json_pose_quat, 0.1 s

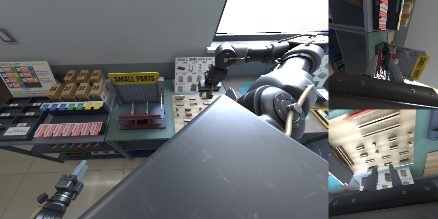R 306 -554 250, 15 -18 -97, 65 76 -4, 30. L 422 189 187, 67 -61 -42, 22 -37 90, 30. Base. Head -41 56. Camera 104 -47 795, 42 -37 -83, -65 -76 0
{"right": {"position": [0.306, -0.554, 0.250], "rotation": [0.100, 0.344, 0.932, -0.058], "gripper": 0.030}, "left": {"position": [0.422, 0.189, 0.187], "rotation": [0.480, 0.789, 0.291, 0.248], "gripper": 0.030}, "base": [0.000, 0.000, 0.000], "head": [-0.714, 0.974]}

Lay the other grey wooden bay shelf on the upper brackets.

{"right": {"position": [0.267, -0.599, 0.239], "rotation": [0.090, 0.344, 0.933, -0.059]}}
